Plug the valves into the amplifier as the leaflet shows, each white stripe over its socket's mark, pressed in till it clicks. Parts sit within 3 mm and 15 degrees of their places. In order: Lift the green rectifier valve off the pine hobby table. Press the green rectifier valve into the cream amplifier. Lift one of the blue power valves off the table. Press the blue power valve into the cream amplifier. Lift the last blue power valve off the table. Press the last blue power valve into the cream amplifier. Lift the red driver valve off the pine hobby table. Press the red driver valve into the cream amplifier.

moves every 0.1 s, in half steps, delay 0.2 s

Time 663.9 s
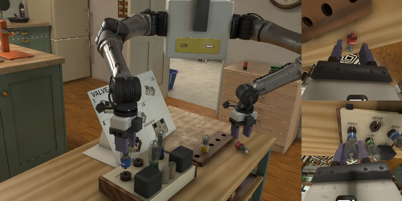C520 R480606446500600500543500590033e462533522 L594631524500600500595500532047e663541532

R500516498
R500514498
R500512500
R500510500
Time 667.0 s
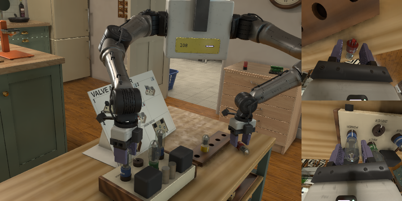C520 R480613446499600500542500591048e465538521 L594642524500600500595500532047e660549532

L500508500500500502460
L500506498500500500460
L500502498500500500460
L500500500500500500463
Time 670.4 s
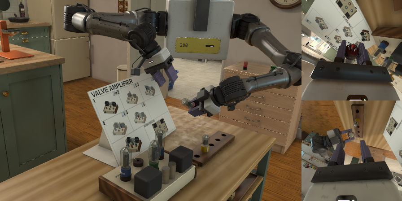C520 R514567497553585500430544556044e425521547 L534593504435556552479552417030e631560524

L455472484488516535500
L467480490491510522500
L484492495
hold
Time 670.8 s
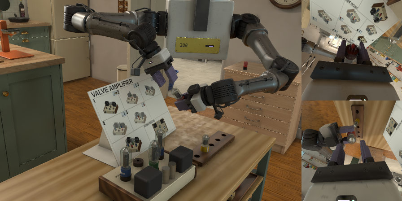C520 R514567497553585500430544556044e425521547 L523586500429542556454532417030e620563523

L500500500500500502500
hold
L500500500500500500500
L500498500
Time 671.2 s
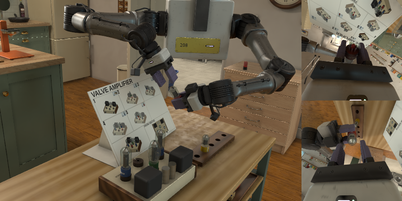C520 R514567497553585500430544556044e425521547 L522585499428541557452530418030e619564523

R504506500
R510516499
R518528499
R522536501e515508483
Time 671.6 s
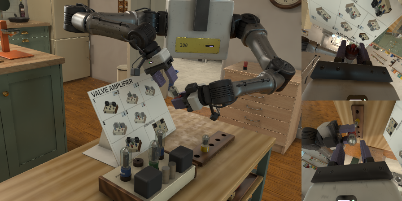C520 R514568497553585500430544556044e426522546 L522585500428541557452530418030e620563523

R520532501e513506485
R514524499e509506490
R510516499
R506512500500500500460
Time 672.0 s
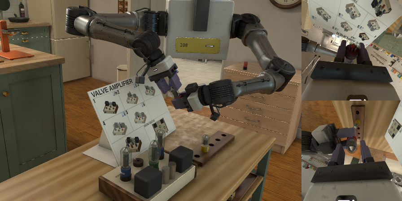C520 R519575497553585500430544556044e428523543 L522585499428541557452530418030e619563523

R504506500500500500460
R502504500500500500460
R500502500498500500460
hold
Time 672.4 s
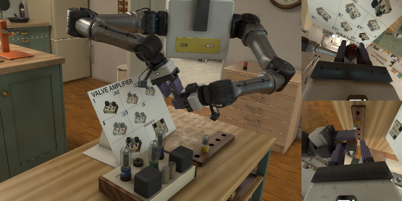C520 R520577497553585500430544556035e429524543 L522585500428541557452530418030e619563523

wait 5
L500500500500500500517
hold
hold
hold
